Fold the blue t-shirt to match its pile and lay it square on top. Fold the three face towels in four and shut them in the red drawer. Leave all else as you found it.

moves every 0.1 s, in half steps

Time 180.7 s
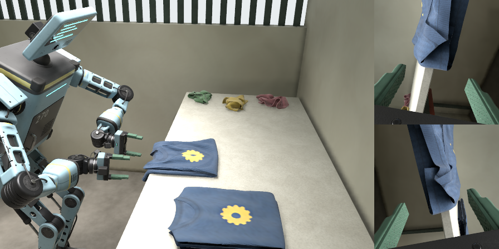C524 R437685550599513508513401501084e363657473 L445686601598514486486599502085e411646675

R521514491499528496500 L512504474499500496500
R517512492502524498500 L511504478
R511510494502520498500 L508504483500502498500
R510508497500516498500 L506502487
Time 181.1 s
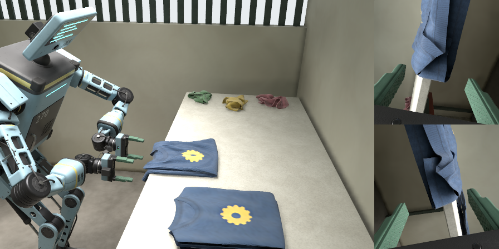C524 R440687548599511490511401498084e365663482 L448687596598511486489599502085e411648670

L503502493500500498500
R502500500500504500500 L502500498
hold
R500500500
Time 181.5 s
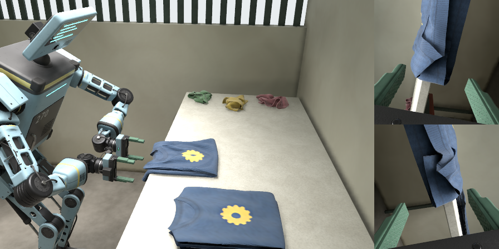C524 R441688548598511485511401498084e365665484 L448687595598511486490599502085e411648669

hold
hold
R502500500
hold
R502500500
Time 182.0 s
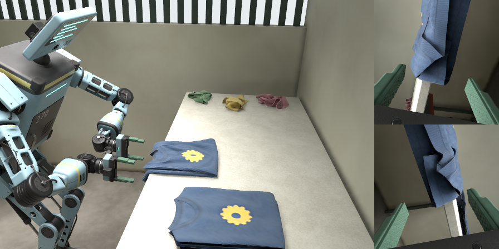C524 R441688548598511485511401498084e365665484 L448687595598511486490599502085e411648669

hold
hold
R508498499500500498522e508494499 L508500497500500498522
R518496497499500496500 L518498495499500496500
R526496498499500494500 L525496494499500494500
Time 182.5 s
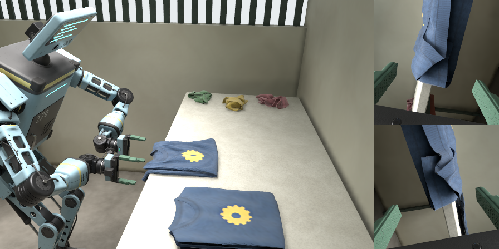C524 R444688548598509485509400498106e367664484 L451686594599509486492600501107e412648669

R530494498499500492500 L529496494499500494500
R536494497499500492500 L533498491499500494500
R540496496499500494500 L539498490499500494500e508492487
R544498496 L543498490e510488486
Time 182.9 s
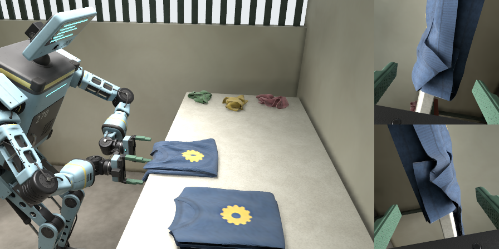C524 R451687547599504485504400499106e369663486 L457686593599504486496600501107e413647667

R546498495 L545500490e509488491
R546500495 L545500492e507490491
R542500496 L543500492e507492491
R538500497 L537502493e505494491
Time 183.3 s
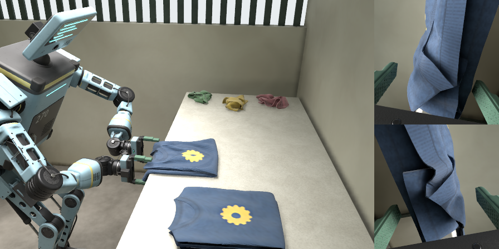C524 R461687546599504485504400499106e373661488 L467686591599504486496600500107e414645664

R532500495 L530502496e505496493
R526500496 L526500496
R520500497 L520500497
R512498498 L512500498
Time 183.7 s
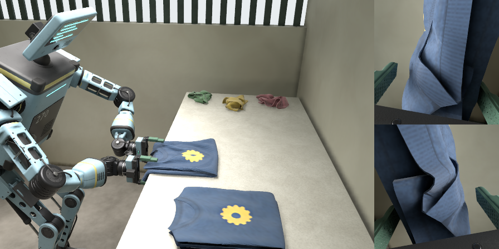C524 R467687545599504485504400499106e376661490 L473686590599504486496600500107e415644663

L504500499
hold
hold
R498496500500500500474 L498498500500500500474
R496494501 L496498501
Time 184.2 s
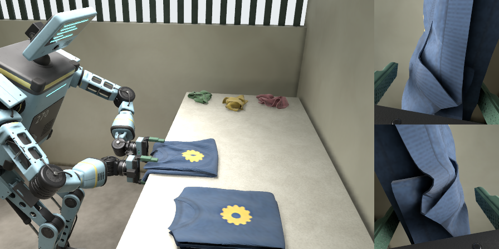C524 R467686546599504485504400499096e376660490 L473686590599504486496600500099e415644663

R494492501 L494496501
R492492501 L492494501
R488492502 L490490503
R486490502e499494492 L486488504
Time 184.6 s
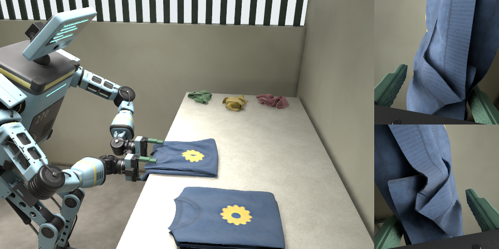C524 R465685546599504485504400499080e375660489 L472685590599504486496600500081e415644664

R484490502e499494492 L482488503
R482490503e497498492 L482490503
R482494503 L482492503
R484492502 L484490502
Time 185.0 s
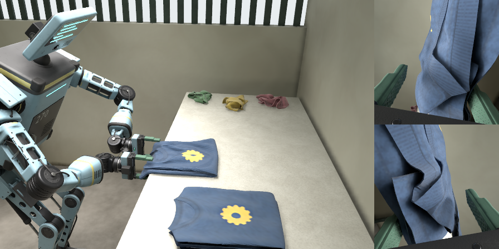C524 R461683546599504485504400499080e375660487 L468682591599504486496600500081e415643666

R486494502 L486492502
R488496502 L488494502
R490496501 L490496501
R492496503 L492496501
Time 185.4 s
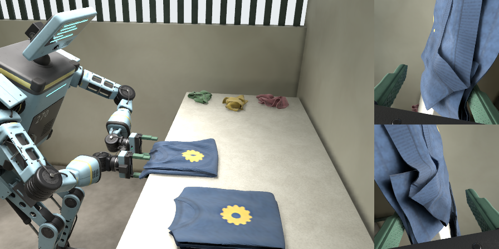C524 R459682547599504485504400499080e374660486 L465681591599504486496600500081e415643667

hold
hold
hold
R500500498500500500460 L500498500500500500460
R500500498500500500460 L500498500500500500460
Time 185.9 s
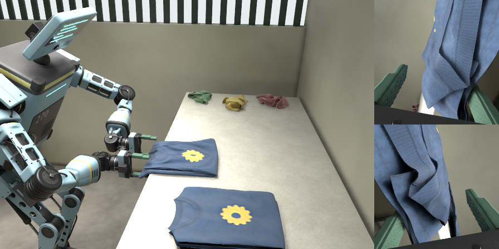C524 R458681547599504485504400499076e373660486 L465680591599504486496600500074e415643667

R502500500500500500460 L502498500500500500460
R502500500500500500460 L502500500500500500460
R500500500500500500460 L502500500500500500460
R500500500500500500467 L500500500500500500470
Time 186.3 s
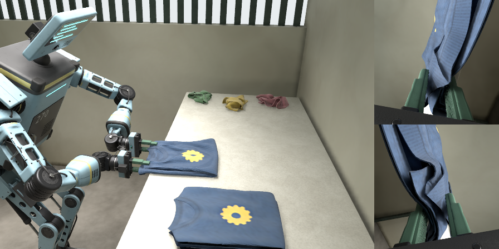C524 R458681547599504485504400499026e373660486 L465680591599504486496600500024e415643667

hold
hold
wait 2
R502498500 L502500500
hold
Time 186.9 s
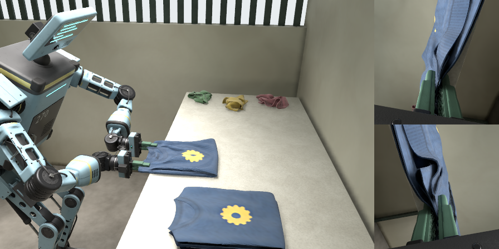C524 R459681547599504485504400499006e374660486 L465680591599504486496600500007e415643667

hold
R502500500 L502498500
hold
R502500500 L502498500
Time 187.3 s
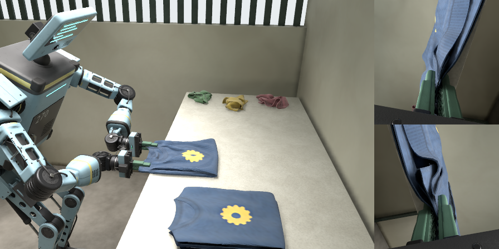C524 R459681547599504485504400499006e374660486 L465680591599504486496600500007e415643667

R502500500 L502500500
L502500500
hold
hold
R504486499501500506500 L504488499501500504500e508482503
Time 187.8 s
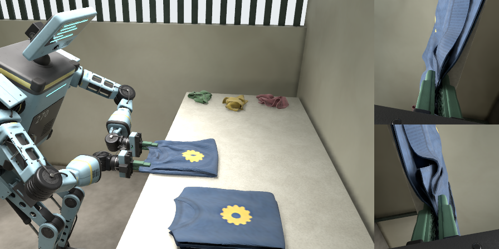C524 R459681547599504485504400499006e374660486 L466680591599504486496600500007e415643667

R506474499502500512500 L506474499502500512500
R508466499502500514500 L508466501504500516500
R508466499502500516500 L510466501504500516500
R512462498503500518500e519470489 L514462500502500516500
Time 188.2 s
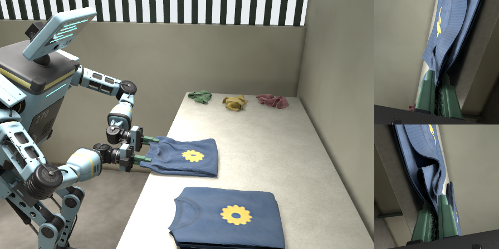C524 R461674547598514485514401498006e376656484 L467673591598514486486599502007e417637669

R512460498503500520500e523466489 L514460498503500520500
R514452498505500521500 L514454498505500521500
R514448498505500523500 L514448498505500523500
R518440495503500524500 L518442497503500522500e513446508
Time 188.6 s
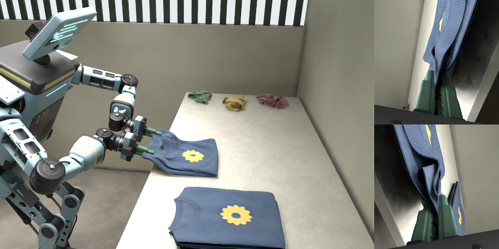C524 R464664546595529486529404495006e381649483 L470663590594530486471596504007e420628672

R520438497503500522500 L522438499503500522500e513442504
R522432497503500522500 L526432498505498521500e512442502
R524428497503500522500 L528430498505498521500e510444501
R526424496503500524500 L528426496505500523500e509440495
